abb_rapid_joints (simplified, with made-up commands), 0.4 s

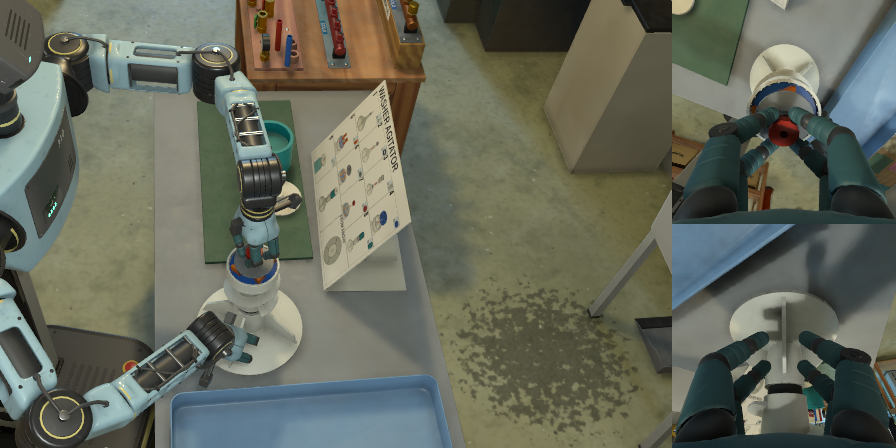R joints 65 49 -91 104 81 -50 -116, 456 -90 101, 10 46 -88, -98 21 0, 30, tips 19 -23 131, 19 23 131, -19 23 131, -19 -23 131. L joints 90 14 -82 84 89 -98 -161, 476 4 286, 0 0 -100, 64 -77 -1, 9, tips 19 12 131, 19 -13 131, -19 -13 130, -19 13 131. Torso joints 757. Base. Camera 589 -855 1516, 2 62 -79, 99 12 12
T_ROB_R: MoveAbsJ [65.4,49.0,-90.6,104.2,81.2,-49.6,-115.7], v10, fine, tool0;
T_ROB_R: g_MoveTo 29.9;
T_ROB_R: Set_thumb [18.6,-22.9,130.7];
T_ROB_R: Set_index [18.6,23.1,131.0];
T_ROB_R: Set_middle [-18.6,23.2,131.0];
T_ROB_R: Set_ring [-18.6,-23.1,131.4];
T_ROB_L: MoveAbsJ [89.8,14.3,-82.3,84.2,89.0,-97.8,-160.6], v10, fine, tool0;
T_ROB_L: g_MoveTo 9.2;
T_ROB_L: Set_thumb [19.1,12.2,131.1];
T_ROB_L: Set_index [18.6,-13.2,130.9];
T_ROB_L: Set_middle [-18.6,-12.6,130.5];
T_ROB_L: Set_ring [-18.6,12.8,131.0];
Set_torso [756.7];
Set_base [0.0,0.0,0.0];

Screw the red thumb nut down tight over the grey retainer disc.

T_ROB_R: g_MoveTo 29.6;
T_ROB_R: Set_thumb [18.6,-22.6,130.9];
T_ROB_R: Set_index [18.6,22.9,131.4];
T_ROB_R: Set_middle [-18.6,22.9,131.4];
T_ROB_R: Set_ring [-18.6,-23.0,131.4];
T_ROB_L: g_MoveTo 19.2;
T_ROB_L: Set_thumb [19.1,17.2,130.6];
T_ROB_L: Set_index [18.6,-16.9,130.9];
T_ROB_L: Set_middle [-18.6,-16.4,130.5];
T_ROB_L: Set_ring [-18.6,16.8,130.9];
